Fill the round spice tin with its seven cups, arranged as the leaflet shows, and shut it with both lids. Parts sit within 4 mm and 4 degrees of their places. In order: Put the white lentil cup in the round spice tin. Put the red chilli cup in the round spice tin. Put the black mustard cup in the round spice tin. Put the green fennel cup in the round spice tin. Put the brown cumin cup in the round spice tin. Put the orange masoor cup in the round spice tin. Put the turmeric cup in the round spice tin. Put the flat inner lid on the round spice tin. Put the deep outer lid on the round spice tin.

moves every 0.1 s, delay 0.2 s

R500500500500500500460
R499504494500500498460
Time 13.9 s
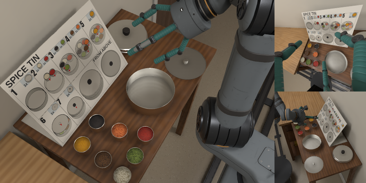C558 R502650381424565497475475594128e551573334

R497510485500500495460
R494517475500500491460
R493522467501500488460
R492525461501500486460
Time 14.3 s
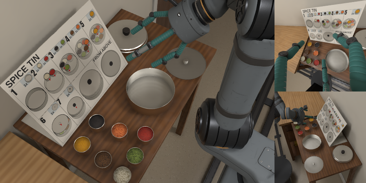C558 R501653377427568497474477594111e550572331

R492527459500500485460
R492528458500500484460e482500461
R492529458501500484460e482501462
R491529456501500484460e485501466
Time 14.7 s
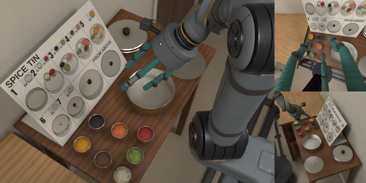C558 R498665360443582497470482594074e544571316

R492529457501500484460e488501472
R493529459501500484460e489502478
R492529459501500484500e487504483
R492530459500500484500e482506487
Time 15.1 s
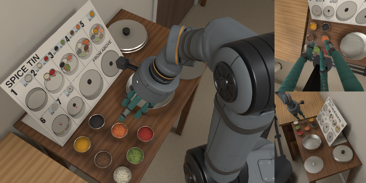C558 R494678341463593499466488593038e538571302

R492531459500500484500
R493533461501500485500
R493534463501501486500
R495533469500501489500
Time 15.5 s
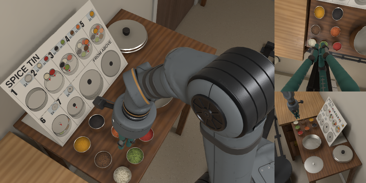C558 R491691323487599499463496593012e530574296

R496530476500501494500
R497525484
R499518492
R500510498
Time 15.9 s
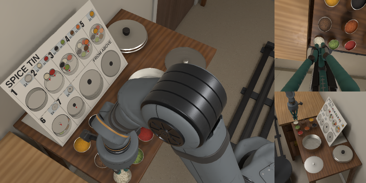C558 R489705311501600500464500593012e515581295

R500503500
hold
hold
hold
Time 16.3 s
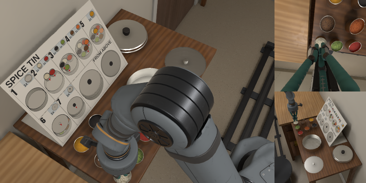C558 R489709310500600500464500593012e512584296

R500501500
R501508501
R502515501
R502518501
R501517500
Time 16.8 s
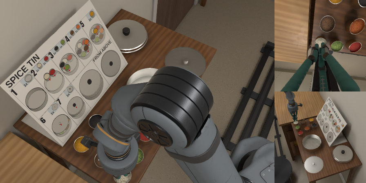C558 R489710310500600500464500593012e511584296

R501512500
R501506500500500500522
R500502500
hold
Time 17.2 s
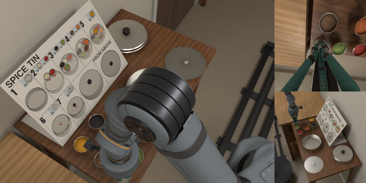C558 R490717310500600500464500593012e507589299

R500500500
hold
hold
R500499500
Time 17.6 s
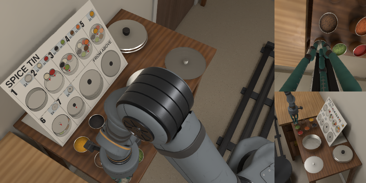C558 R490718310500600500464500593029e507589300

R500490500
R500478501
R500465503
R501459507
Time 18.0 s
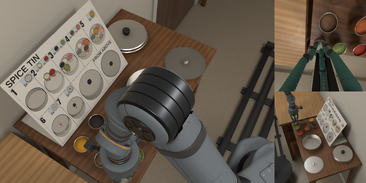C558 R490716310500600500464500593031e508588299

R503467523
R505479540
R506491551
R506497554
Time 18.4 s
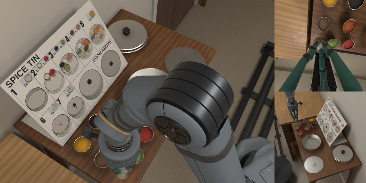C558 R491701315500600500464500593031e518579296

R507500553
R507500552
R507500553501500500500
R507500554
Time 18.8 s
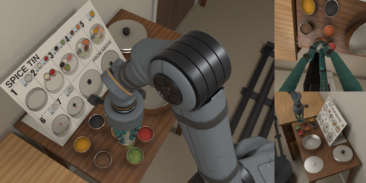C558 R493699337500600499464501593031e518580310

R508500553
R507500553
R507500553
R507501551
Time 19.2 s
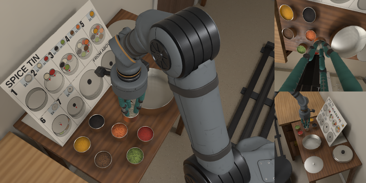C558 R496699361500600499464501593031e518584326

R506503545
R505505537
R503507524
R502508513
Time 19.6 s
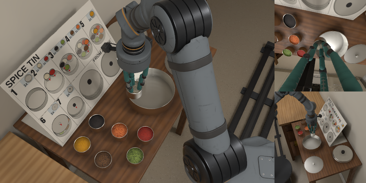C558 R498699383501600499464501593031e519589343

R501505505
hold
hold
hold
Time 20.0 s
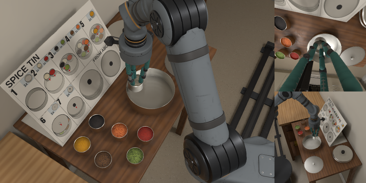C558 R499702390500600499464501593031e519592349

hold
R500507501
R500514501
R499518500
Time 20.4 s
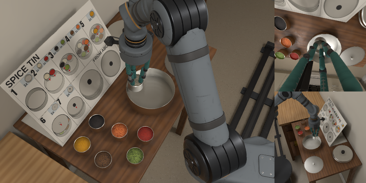C558 R499702390500600500464500593031e519592349

R498519500
R498520500
R498519500
R499515500
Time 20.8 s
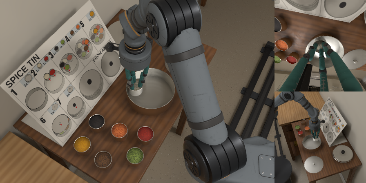C558 R499710390500600500464500593031e518596351

R499510500
R500505500
hold
R500500500
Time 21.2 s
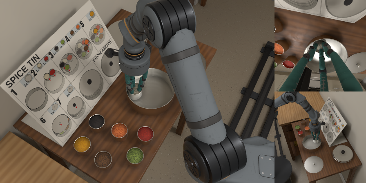C558 R498716390500600500464500593031e516600354

hold
R500500500500499500490
R500500500500499500490
R500500500500500500490
R500500500500500500490
